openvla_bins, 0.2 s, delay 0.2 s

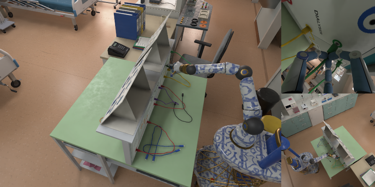R 253 -227 1467, -43 -23 87, -11 -95 -30, 4, tips 0 -10 135, 9 5 129, -9 6 134. Base. Camera 1185, 0 -66 -75

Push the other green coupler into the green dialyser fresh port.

126 127 128 130 120 127 0 128 128 128 128 128 128 128 128 128 128 128 128
